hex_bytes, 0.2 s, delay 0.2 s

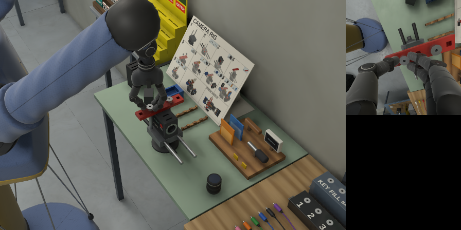R -98 1135 1213, 0 100 0, 99 0 17, 18, tips 0 -21 176, 15 19 178, -15 20 178. Base. Camera 1342, -1 70 71, 100 1 0

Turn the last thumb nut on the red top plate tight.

80D7FF7FD7F87FBC70FF98008817C080077D7D08007A77D1800800800
